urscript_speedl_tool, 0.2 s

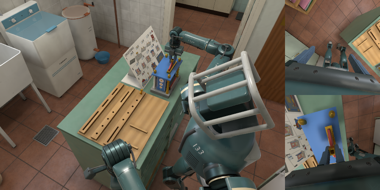R 193 869 1071, 0 100 0, 89 0 -46, 16. L -72 708 242, 0 100 0, -5 0 100, 110. Base. Camera 1108, -1 75 66, 100 1 0

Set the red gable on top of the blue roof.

speedl(in_tool([0.000, 0.000, -0.002, 0.00, 0.00, 0.00]), a=5) # right
rq_move(188) # right
speedl(in_tool([0.000, 0.000, 0.000, 0.00, 0.00, 0.00]), a=5) # left
rq_move(0) # left
set_base([0.000, 0.000, 0.00])
